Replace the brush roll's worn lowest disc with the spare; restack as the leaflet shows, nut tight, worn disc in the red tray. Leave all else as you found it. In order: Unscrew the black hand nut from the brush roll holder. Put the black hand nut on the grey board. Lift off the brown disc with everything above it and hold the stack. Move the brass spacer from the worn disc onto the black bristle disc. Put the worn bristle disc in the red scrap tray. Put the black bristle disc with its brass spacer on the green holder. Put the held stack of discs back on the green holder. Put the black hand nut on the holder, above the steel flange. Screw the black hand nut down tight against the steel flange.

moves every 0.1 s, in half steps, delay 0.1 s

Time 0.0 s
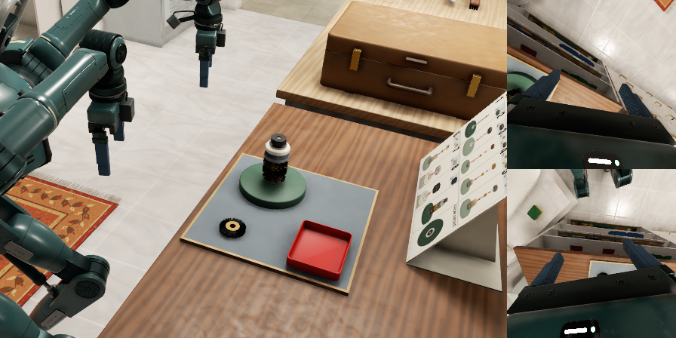C535 R443651467500600500502500600110e418608397 L482653567500600499502501600110e417611603

hold
R500496500 L500496500
R500484500e500484500 L500484500e500484500
R500468500e500466500 L500468500e500468500
R500456500e500458500 L500456500e500458500
R500450500e500456502 L500450500e500456498
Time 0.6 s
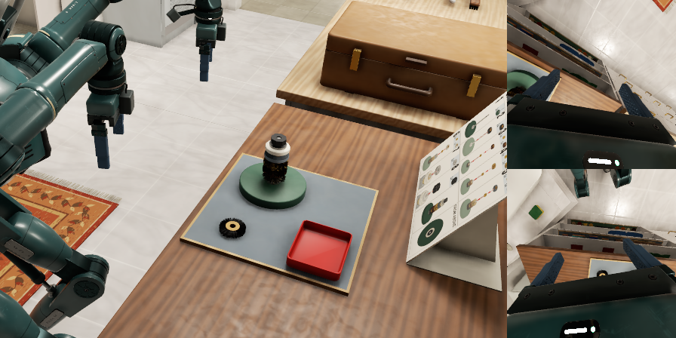C535 R443647467500600500502500600110e418605397 L482649567500600499502501600110e416608602

R500450500e500456502 L500450500e500456498
R500458500e500458500 L500456500e500458500
R500460500e500458500 L500460500e500458500
R500460500e500458500 L500460500e500458500
R500458500e500458500 L500458500e500458500
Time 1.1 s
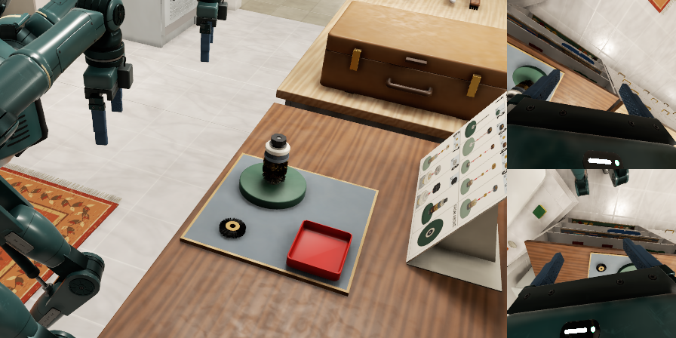C535 R443634467500600500502500600110e418593397 L482636567500600499502501600110e417596602

R500460500e500460500 L500460500e500460500
R500462500e500462500 L500464500e500462500
R500472500e502464498 L500472500e500464502
R500486500e502476498 L500484500e500476504
hold
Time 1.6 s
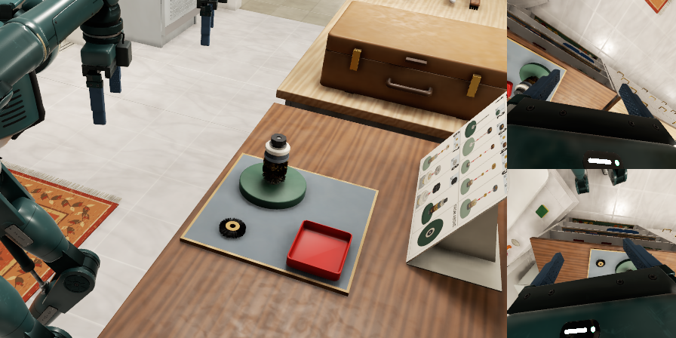C535 R443623467500600500502500600110e418582397 L482625567500600499502501600110e417585602

hold
hold
hold
hold
B502502498
B507507493
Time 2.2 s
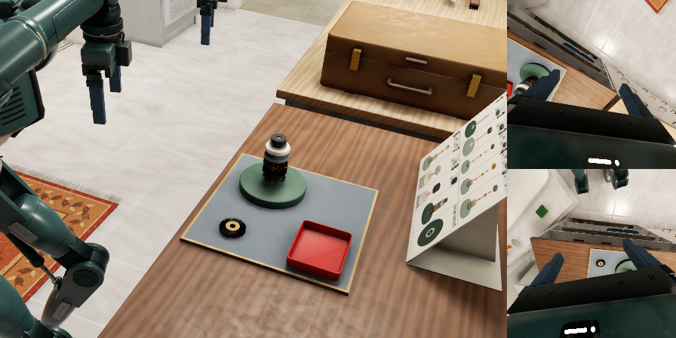C535 R443623467500600500502500600110e418581397 L482625567500600499502501600110e417584603

B514512487
B521518481
B527523475
B531527471
B535530468
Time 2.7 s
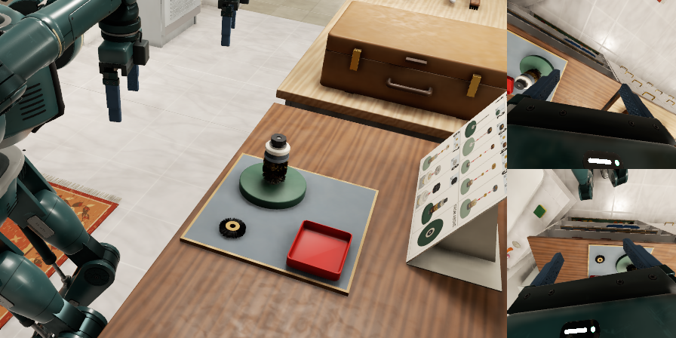C535 R451623471500600500509500600110e421581401 L497625567500600499509501600110e432584607

B538532465
B539533463
B539533463
B538532464
B537531466
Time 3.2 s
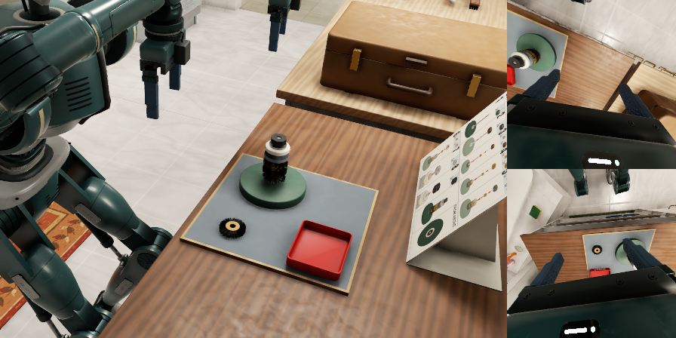C535 R469623475500600500522500597110e429581410 L528625564500600499522501597110e468584612

B534529469
B529525473
B524520478
B518515483
B511510489
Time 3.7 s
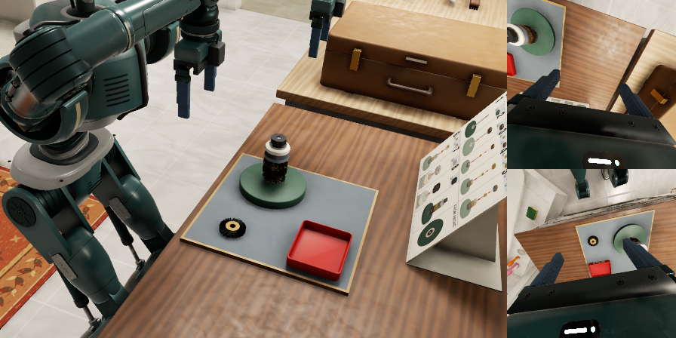C535 R484623477500600500532500595110e438581417 L552625559500600499532501595110e498584614

B505505495
hold
hold
hold
hold
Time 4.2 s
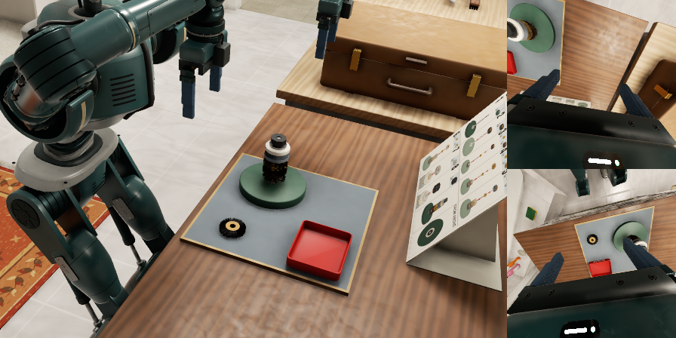C535 R485623477500600500534500594110e439581418 L554625558500600499534501594110e504584613

R510504508500520500497 L494506500498522499500
R520510513500542500491 L487512497496544495500
R528516519500560500500 L481518497496564493500
R536518523500574500494e517478533 L476520496493578491500e491520536
R539520527500580500500e519474538 L474520495495584489500e489522536
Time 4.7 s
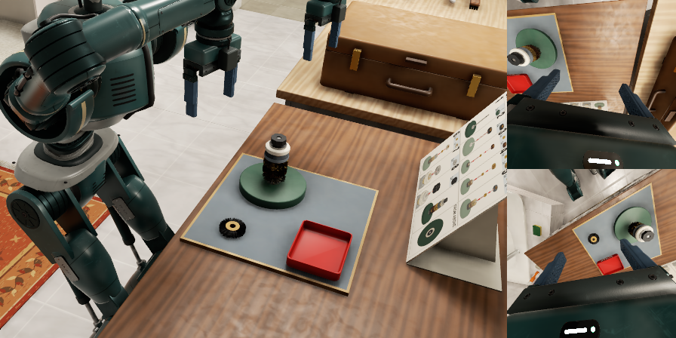C535 R490626480500600500565501576097e442579421 L551628558503600495567501575110e504587618

R539520529500582500495e521476540 L474520495496586487500e491526536
R539520527500584500500e521480540 L474522495496586485500e491528534
R540522526500584500494e520482542 L474522495498586484500e490528532
R540522526499584498500e521482544 L474520495500584484500e492528529
R540520526499584498494e521482544 L474520495501584481500e491526527
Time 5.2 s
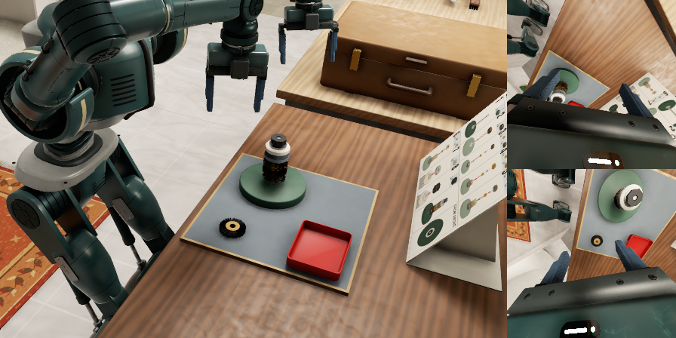C535 R501632488499600499600501506084e448573433 L543634556511598486599490502110e501594627

R539520527500584500500e521486546 L474522495502584479500e489526528
R539520527500584500494e522488550 L476524496504584476500e489528526
R539520527500584500500e520490550 L478522496506584476500e488526524
R540522526499584498494e521494552 L478524496506584476500e487526522
R540522526499584498500e521496552 L480524495507584473500e487526522
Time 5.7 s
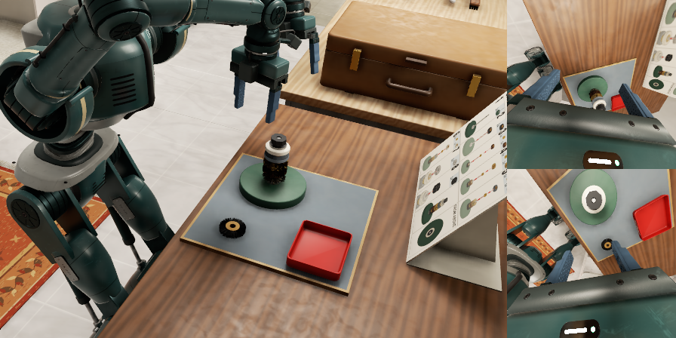C535 R512638495499600499573500432068e454569447 L537640555518596478565471430110e498601635

R541520528500584500494e521498554 L482526497508582471500
R540520526500584500500 L484528496510582470500
R538522525499582498495 L486530495512580470488
R533524522499580498500e525518530 L486534495512580468500
R528526519500572500500e530528510 L489538497513580465483
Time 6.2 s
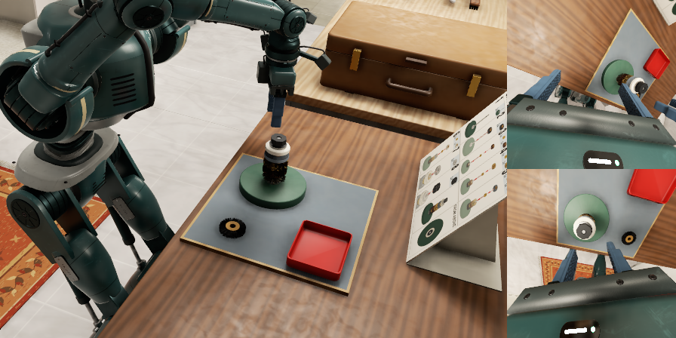C535 R523644502500600499502499400055e461569462 L532648554525592469487472405103e494609640

R520536513500544500500e526528505 L493542496513576465500
R513542509500518500500 L493542496513572465495
R507528504 L496536499512560470500
L500526500510544476500
L499514498505524488500
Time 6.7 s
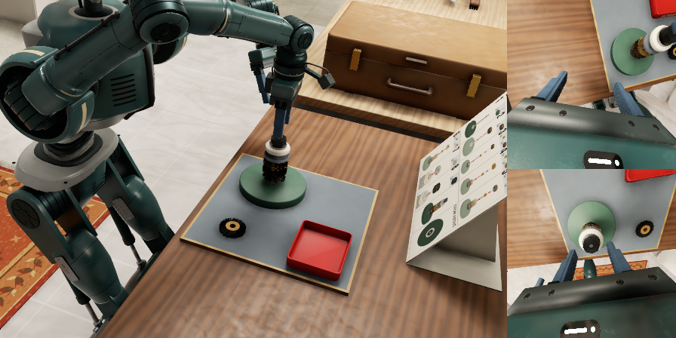C535 R527652505499600500473500404055e467576464 L530659553530587462426496433085e490616645

hold
L500500500500500500500
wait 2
R498508501499480498500
R499516502499462498500
R499520502500458500500
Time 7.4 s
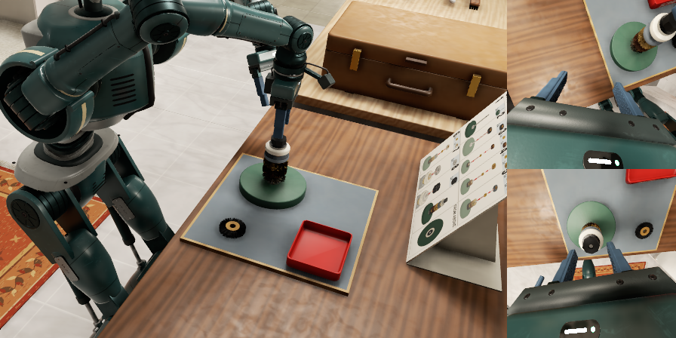C535 R527652505500600500480500402055e467576464 L530660553531587461422500438085e490617646

R499520502500462500492
R498526501500478500500
R500530500500494500460
R500522500500500500460
R500508500500500500462
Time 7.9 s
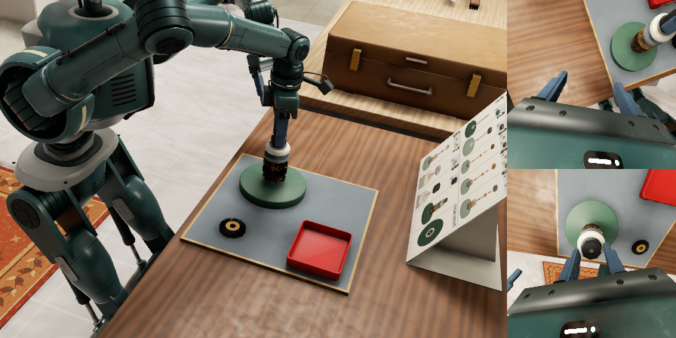C535 R526659506500600500506500400038e470580462 L530660553531587461422500438085e490617646

hold
R500502500500492500500
R500502500500454500500
R500502500500414500500e507516481
R500502500500394500500
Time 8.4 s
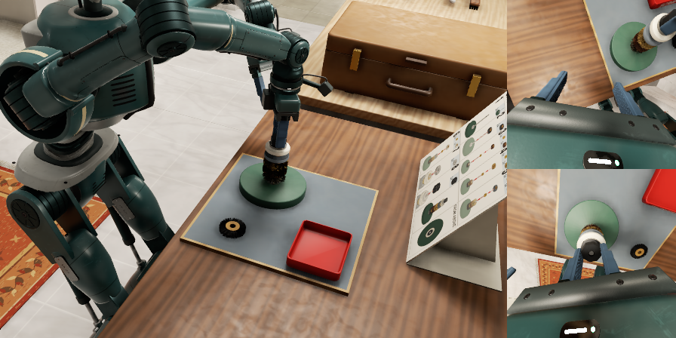C535 R526660506500600500520500402033e471581460 L530660553531587461422500438085e490617646

R500502500500390500500
R500502500499390498500
R500502500499392498500e508520483
R500502500500392500500
R500502500499390498500
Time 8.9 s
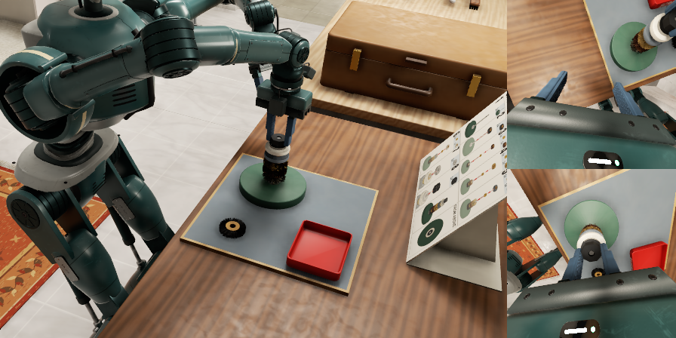C535 R526660506500600500594500466033e473587455 L530660553531587461422500438085e490617646

R500502500499390498500
R500502500500390500500e507520488
R500502500500392500500
R500502500499390498500
R500502500499390498500
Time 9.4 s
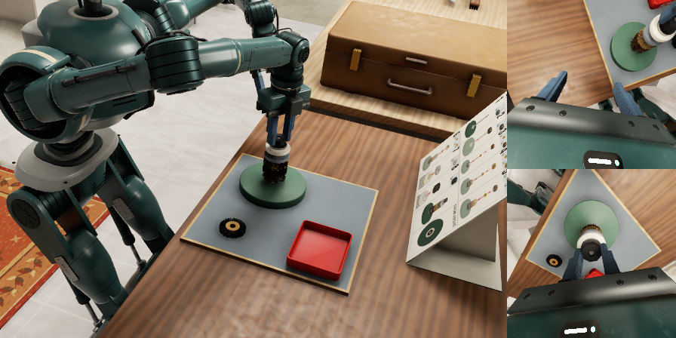C535 R526660506500600500577500564033e475594451 L530660553531587461422500438085e490617646

R500502500500390500500e506520492
R500502500500390500500
R499502498500398500500
R499502498500432500500
R499504498500466500511
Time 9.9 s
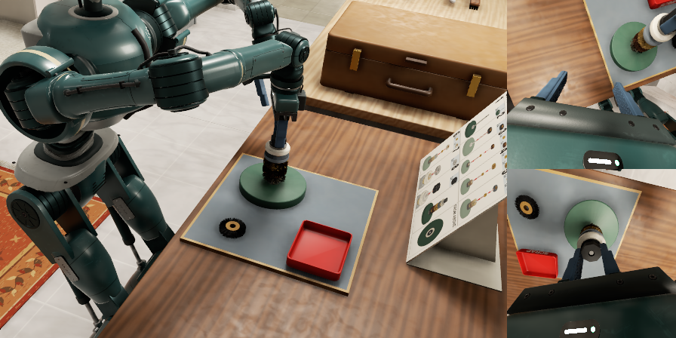C535 R526659506500600500495500600033e477599448 L530660553531587461422500438085e490617646

hold
hold
hold
R501498502
hold
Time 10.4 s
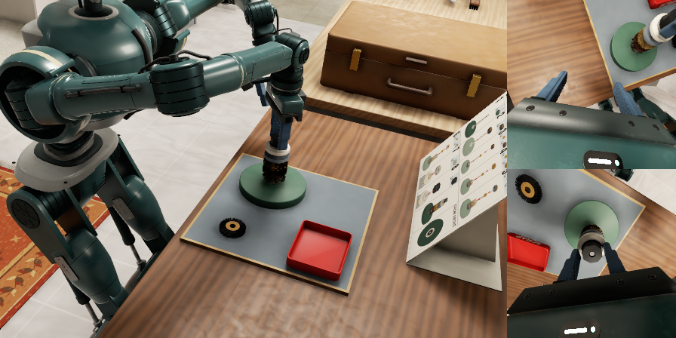C535 R526660506500600500471500596044e477600448 L530660553531587461422500438085e490617646

hold
hold
R500500500500546500500e495484504
R500500500500592500500
R500500500500606500500
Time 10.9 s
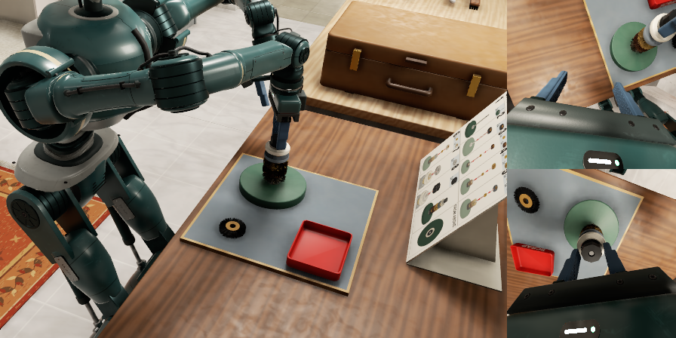C535 R527660506500600500496500600044e477599448 L530660553531587461422500438085e490617646

R500500500500608500500
R500500500500608500500
R500500500500608500500e492476510
R500500500500608500500
R500498500500608500500
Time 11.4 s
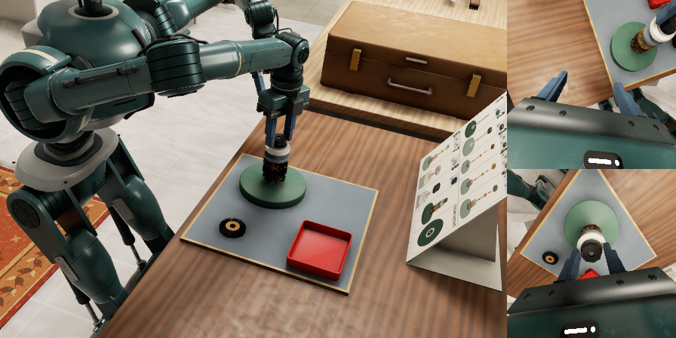C535 R526660506500600499584500555044e476594451 L530660553531587461422500438085e490617646

R500498500502608499500e491476513
R500500500502608499500
R498500501500608500500
R500500500500608500500
R500500500500608500500e489474522
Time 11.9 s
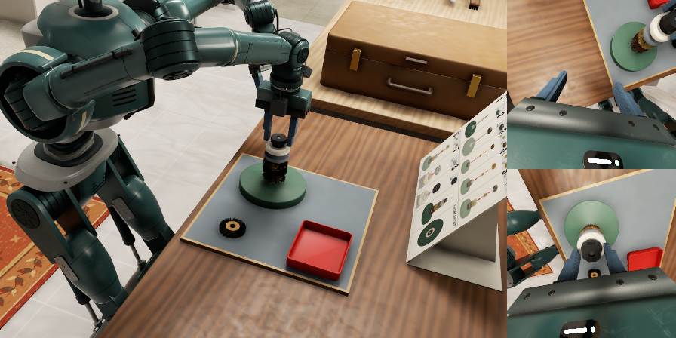C535 R526660506500600500590500456044e473588454 L530660553531587461422500438085e490617646

R500498500500608500500
R500498500500608500500
R500500500500608500500
R500500500502608499500e487474528
R501500502502606499500e489480522
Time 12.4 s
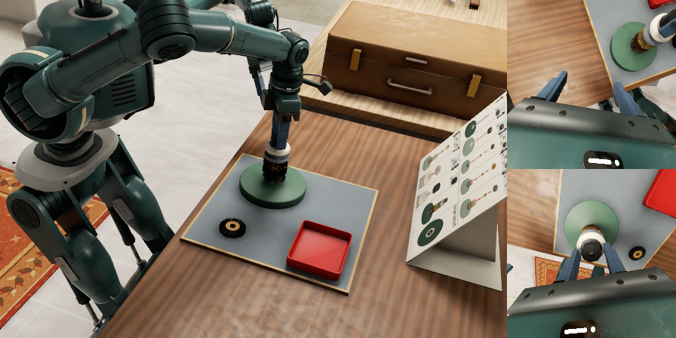C535 R526660506500600500507500400044e471581460 L530660553531587461422500438085e490617646

R500500500500606500500e497492511
R500500500500608500500e499498504
R500500500500608500500e501502498
R500500500501608502500e501502498
R500500500501608502500e500500500
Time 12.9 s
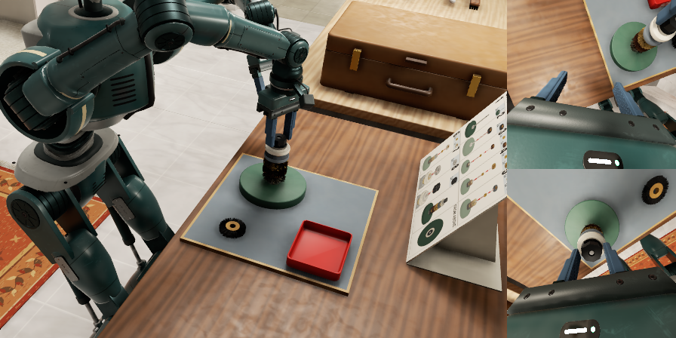C535 R526660506501600500418500442044e469579463 L530660553531587461422500438085e490617646

R500500500500608500500e499498502
R500500500500608500500
R500500500500604500500
R500498500500578500500
R500500500500546500500
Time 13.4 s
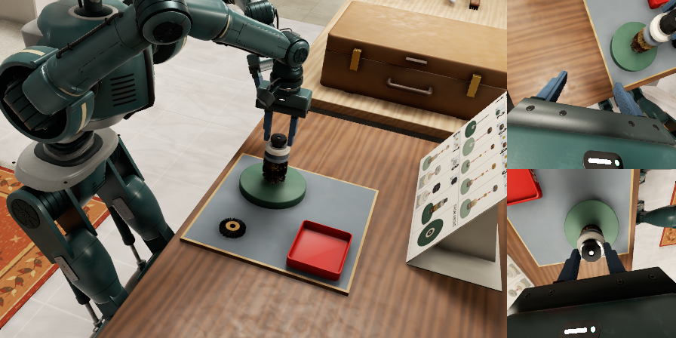C535 R526660506500600499407501537044e468577466 L530660553531587461422500438085e490617646

R500500500502522499500
R500500500
R500500500500500500500
R500500500500498500460
R500500500500500500460
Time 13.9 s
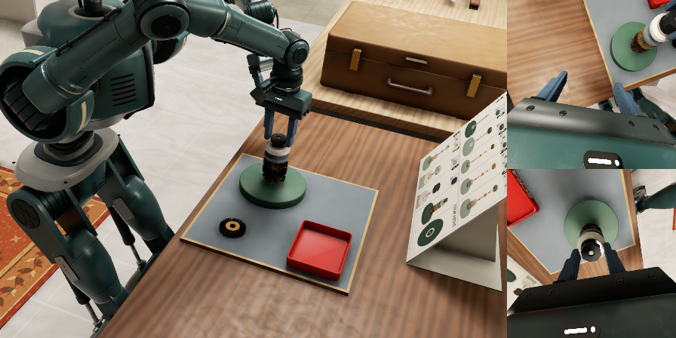C535 R526660506501600500414501551043e467575468 L530660553531587461422500438085e490617646

R500500500500500500462
hold
R500500500500492500500
R500500500498454501500
R500500500498412501500
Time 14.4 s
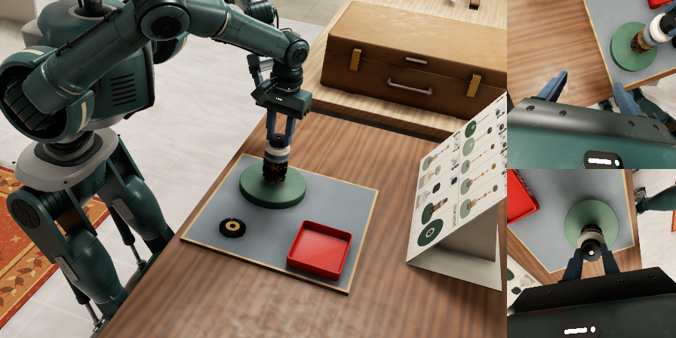C535 R526660506501600500410501544033e467575468 L530660553531587461422500438085e490617646

R500500500498396501500
R500500500498392501500
R500500500498392499500
R500500500498392499500
R500500500499392498500
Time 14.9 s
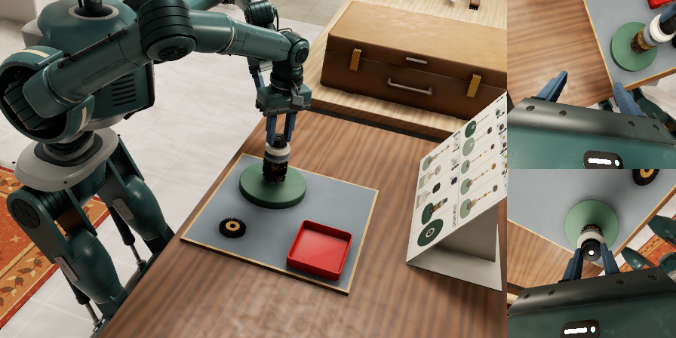C535 R526660506500600500414500448033e471581460 L530660553531587461422500438085e490617646

R500500500500392500500
R500500500499392498500
R500500500499392498500
R500500500499392498500e507518488
R500500500499392498500
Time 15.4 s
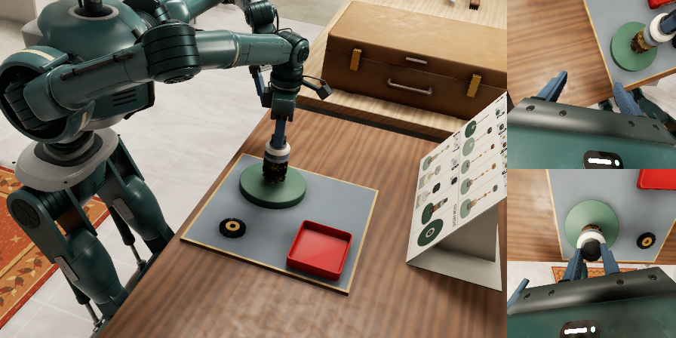C535 R526659506500600500501500400032e474589453 L530660553531587461422500438085e490617646

R500500500499392498500
R501500502499392498500
R501500502499392498500
R501500502499392498500e504514493
R501500502499392498500
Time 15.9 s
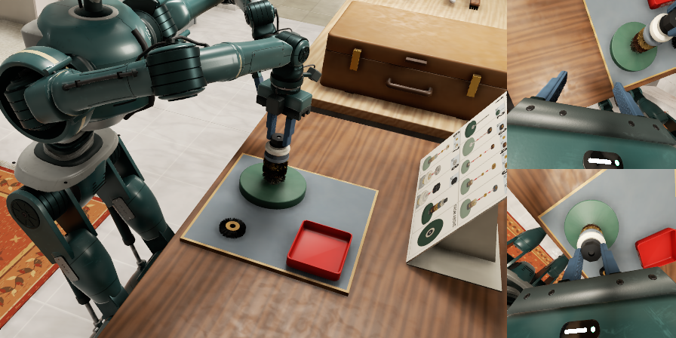C535 R526659506500600500586500450032e476595450 L530660553531587461422500438085e490617646

R501500502499390498500
R501500502499390498500
R501500502499392498500
R501500502499392498500
R501500502499392498500e503510497
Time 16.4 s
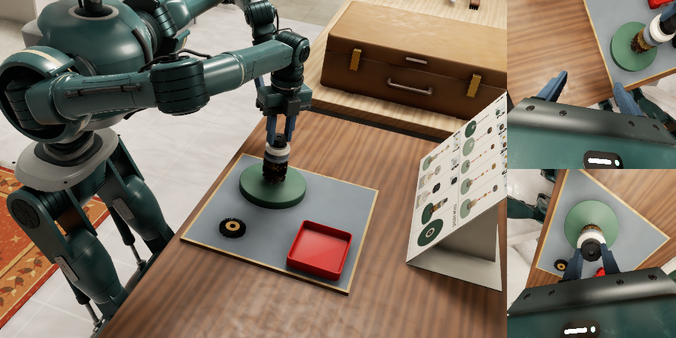C535 R526659506500600500587500549032e477600448 L530660553531587461422500438085e490617646

R501500502499392498500
R501500502499392498500
R501500502500392500500
R500500500500396500500
R500500500500422500500
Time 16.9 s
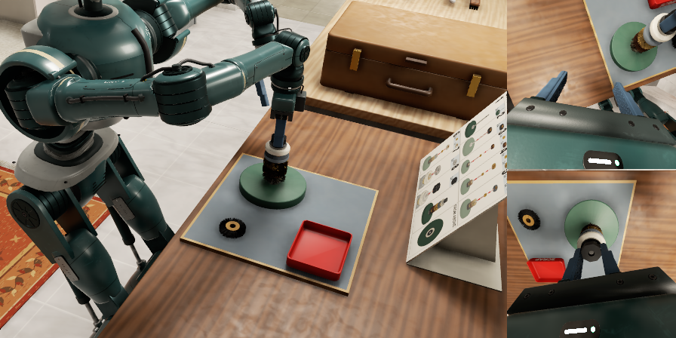C535 R527659506500600500513500599032e479604447 L530660553531587461422500438085e490617646

R500500500500452500511
R500500500500478500500
R500500500500494500500
hold
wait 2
R500500500500546500500
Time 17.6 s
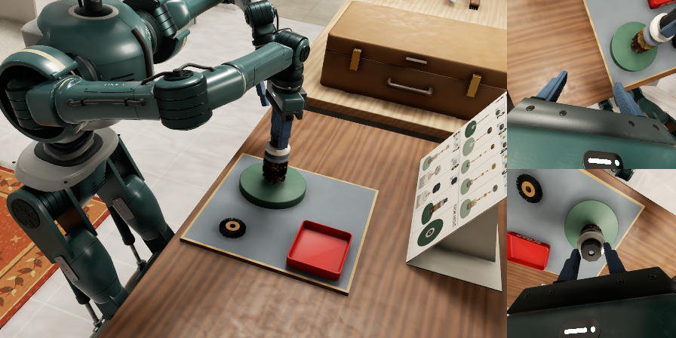C535 R527659506500600500471500596043e479606447 L530660553531587461422500438085e490617646

R500500500500592500500e495482504
R500500500500606500500
R498498501500608500500
R500500500500608500500
R500500500499608498500
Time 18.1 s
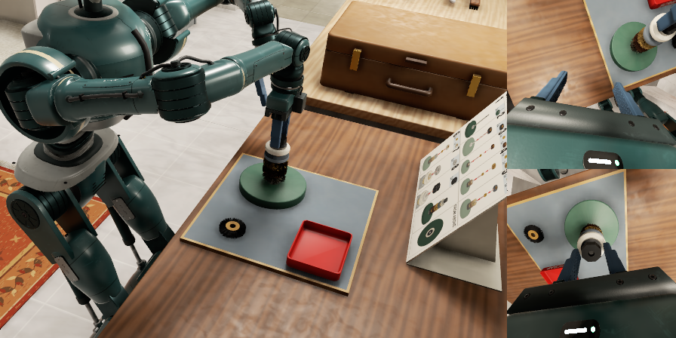C535 R526659506500600500545500589043e478603448 L530660553531587461422500438085e490617646

R500500500499608498500
R500500500502608499500e493476504
R500500500502608499500
R500500500500608500500
R498502501500608500500
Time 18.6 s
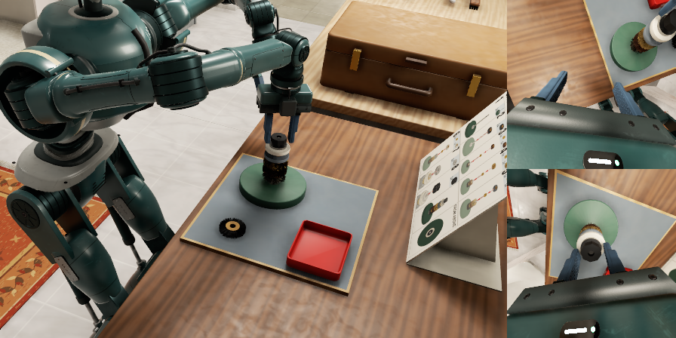C535 R527659506501600500600499507043e477597449 L530660553531587461422500438085e490617646

R500500500502608499500
R500500500502608499500
R500498500500608500500
R500500500500608500500e492474515
R500500500500608500500
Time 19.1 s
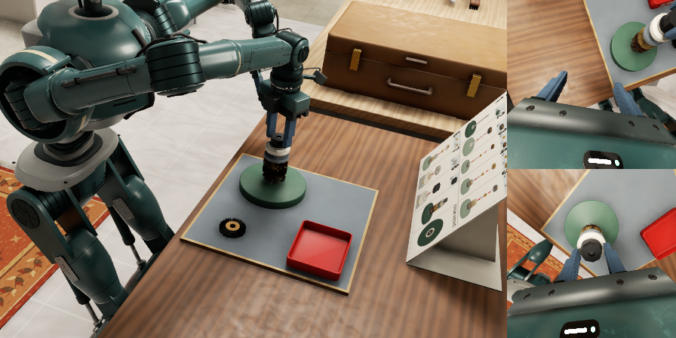C535 R526659506500600500557500418043e475593451 L530660553531587461422500438085e490617646

R500500500500608500500
R500500500500608500500
R500500500502608499500
R500500500502608499500e489472520
R500498500500608500500
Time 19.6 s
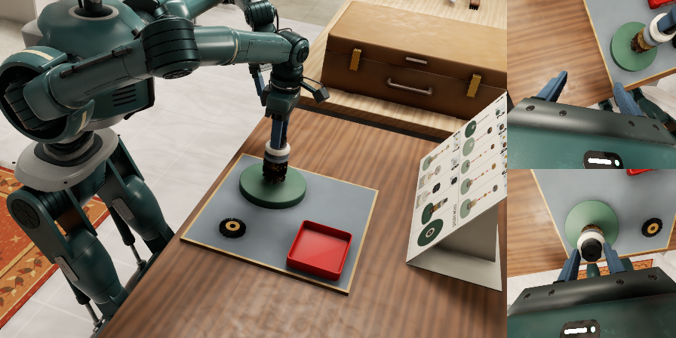C535 R526659506500600500458500409043e473587455 L530660553531587461422500438085e490617646

R501498502500608500500
R500500500500608500500
R500500500501608502500
R500500500502608499500
R500500500500604500500
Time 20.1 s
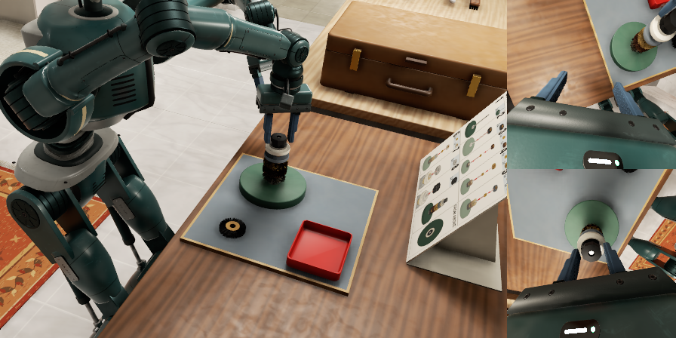C535 R526659506500600500400500490043e470580462 L530660553531587461422500438085e490617646

R498500501500582500500
R500500500500554500500
R500500500500528500500
hold
hold
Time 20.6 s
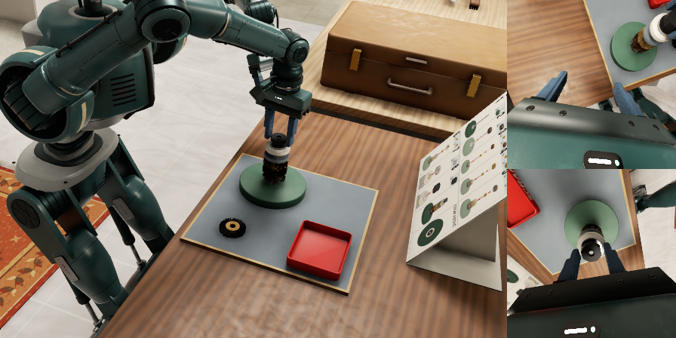C535 R526659506501600499416501554043e468576467 L530660553531587461422500438085e490617646

R500500500500498500460
R500500500500498500460
R500500500500500500462
hold
R500500500500492500500
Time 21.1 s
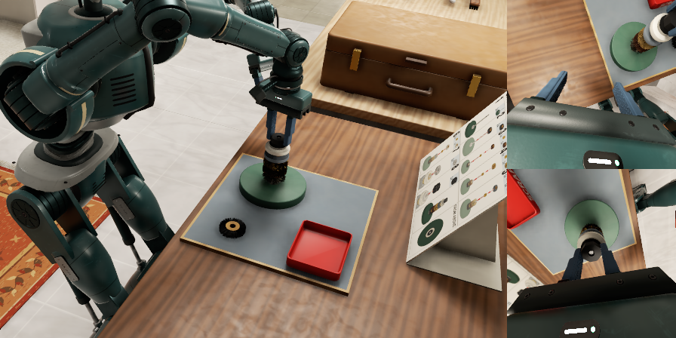C535 R526659506501600499416501554033e468576467 L530660553531587461422500438085e490617646

R500500500500454500500
R500500500500412500500
R500500500500394500500
R500500500500394500500
R500500500500392500500e511520478
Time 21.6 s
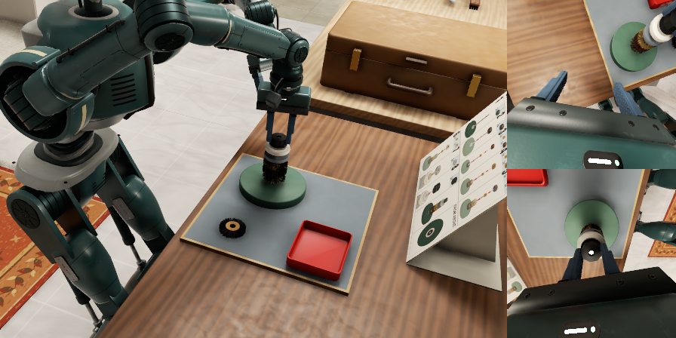C535 R526659506501600500400501501032e470579462 L530660553531587461422500438085e490617646

R500500500498392501500
R500500500498392501500
R500500500498392501500
R500500500498392501500
R500500500498392501500
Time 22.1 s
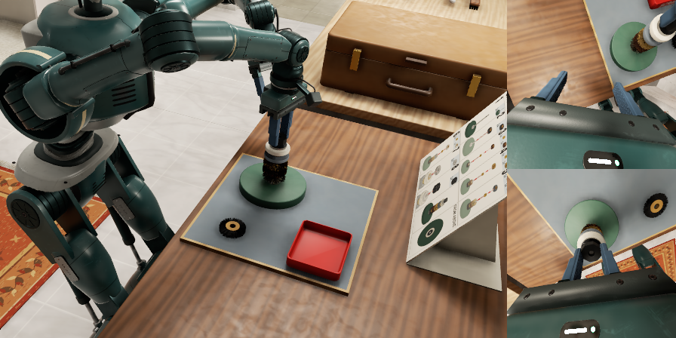C535 R526659506500600500448500415032e472586456 L530660553531587461422500438085e490617646

R500500500499392498500
R500500500499392498500e508518490
R500500500498390499500
R500500500498392499500
R500500500499392498500
